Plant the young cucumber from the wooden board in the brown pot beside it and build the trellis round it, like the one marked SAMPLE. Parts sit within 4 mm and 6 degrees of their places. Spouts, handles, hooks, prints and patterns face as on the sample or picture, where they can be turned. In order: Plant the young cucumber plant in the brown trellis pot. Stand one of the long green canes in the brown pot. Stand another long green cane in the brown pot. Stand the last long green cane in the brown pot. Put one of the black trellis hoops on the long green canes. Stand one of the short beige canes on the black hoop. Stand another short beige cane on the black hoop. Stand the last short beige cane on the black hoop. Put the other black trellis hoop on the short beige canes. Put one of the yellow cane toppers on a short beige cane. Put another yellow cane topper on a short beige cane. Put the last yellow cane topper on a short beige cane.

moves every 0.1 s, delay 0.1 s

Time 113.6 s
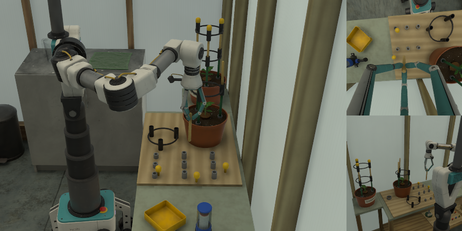C531 R518735653499600500558501581006t500490698i507505698m491505698e456670587

R509450550500501500500
R509451551
R510453552500501500500
R510455553e524473544
R511457555
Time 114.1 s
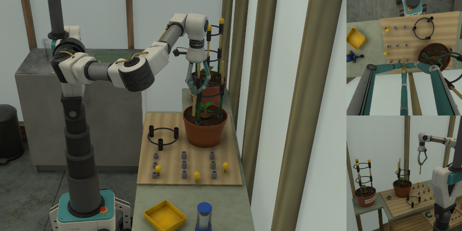C531 R523715673499600500559501581006t500490698i507505698m491505698e468660602

R511461557
R510469555500501499500
R509478551
R508486541
R506492530
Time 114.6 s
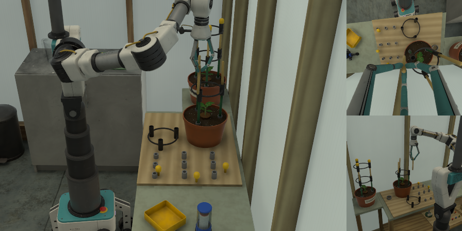C531 R528701694499600499560501580006t500490698i507505698m491505698e477651622

R503495518
hold
hold
Ri479487489m522488490
hold
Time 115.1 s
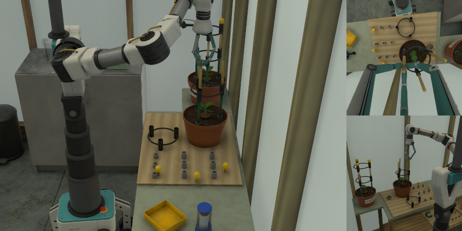C531 R530699702500600499560501580006t500490698i507505698m491505698e480649629

hold
R498504502500500499500t500516494i477487488m523487489
R498509503e500503497
R498512503e500503497
R498512502500500499500
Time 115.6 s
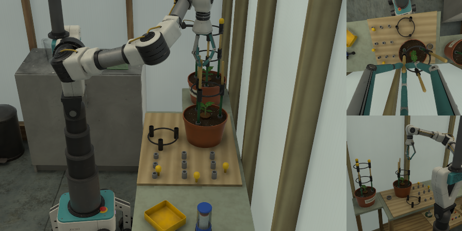C531 R530701702500600500560500580006t500490698i507505698m491505698e480650628

R498512501
R498513501
R497513501
R497515501
R497519500
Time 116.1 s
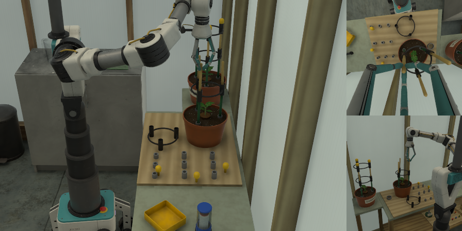C531 R530705702502600500560499580006t500490698i506505697m491505698e480651627

R498522500t500517493i479487490
R498525499
R499526499
hold
R499518500
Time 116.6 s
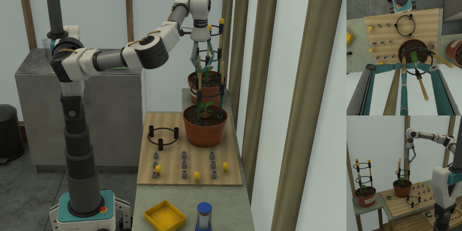C531 R529708702502600500560499580006t500491697i506505697m491505697e480653626

hold
hold
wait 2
R499509500t500508498i489493496m512493496
R499506500t500499500i500500501m500500501
R499503500i501500500m499500500
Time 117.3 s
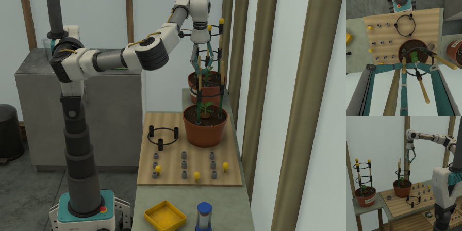C531 R529710702502600500560499580006t500491697i506505697m491505697e480654625

R499500500499500501500t500499500i501500500m499500500
R498495500t500498500i501501499m499500499
R497493501t500498500i502501500m498501500
R498489501t500490501i511506501m491505501
R498483502t500484502i516508502m486508501
